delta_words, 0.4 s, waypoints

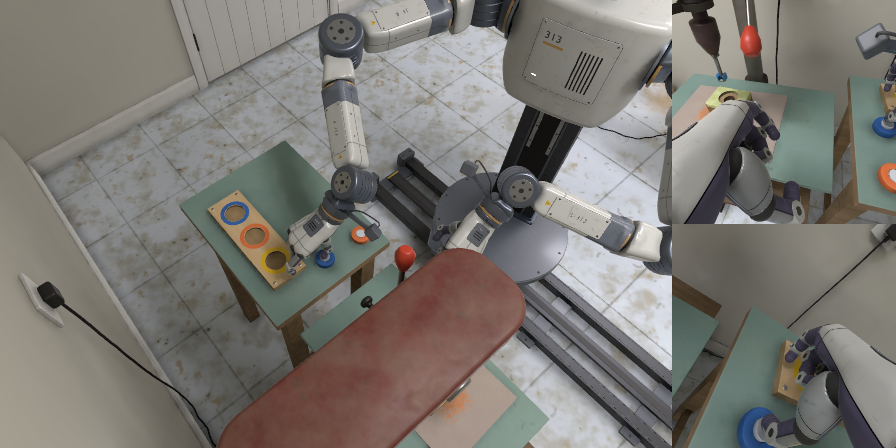R -86 976 524, -12 99 -5, -83 -12 -54, 44, tips 14 7 120, 15 87 121, 6 44 74, -10 41 66, -21 39 60. L 173 920 518, -54 82 20, 35 1 94, 33, tips 15 -14 109, 16 -80 109, 6 -44 74, -10 -40 66, -22 -40 59. Base. Camera 1734, -2 84 54, 100 3 0

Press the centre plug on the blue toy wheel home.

R left 4 down 21 away 2 tipleft 1 open 1t503500500i500500500m500500500r500500500l500500500 L left 2 down 2 near 2 tipaway 0 open 1t501500500m500500500r500500500l500500500
